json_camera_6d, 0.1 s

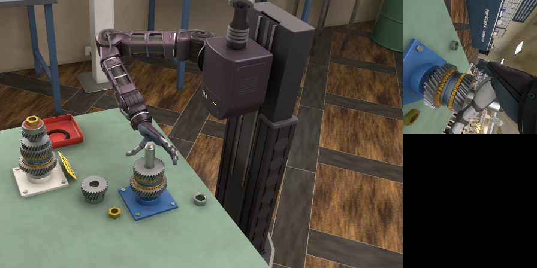R -150 83 1349, -18 91 -38, 98 17 -6, 81, tips 13 -31 89, 18 110 89, 3 111 91, -10 111 88, -26 105 71. Base. Camera 992, 10 -81 -58
{"arm": {"position": [-0.150, 0.083, 1.349], "rotation": [-0.010, 0.387, 0.922, 0.983, 0.172, -0.062], "gripper": 0.081, "thumb": [0.013, -0.031, 0.089], "index": [0.018, 0.110, 0.089], "middle": [0.003, 0.111, 0.091], "ring": [-0.010, 0.111, 0.088], "little": [-0.026, 0.105, 0.071]}, "base": [0.000, 0.000, 0.000]}

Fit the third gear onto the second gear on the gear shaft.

{"arm": {"position": [-0.143, 0.048, 1.370], "rotation": [0.006, 0.382, 0.924, 0.983, 0.168, -0.075], "gripper": 0.081, "thumb": [0.013, -0.031, 0.089], "index": [0.018, 0.110, 0.089], "middle": [0.003, 0.110, 0.091], "ring": [-0.010, 0.111, 0.088], "little": [-0.026, 0.105, 0.070]}, "base": [0.000, 0.000, 0.000]}
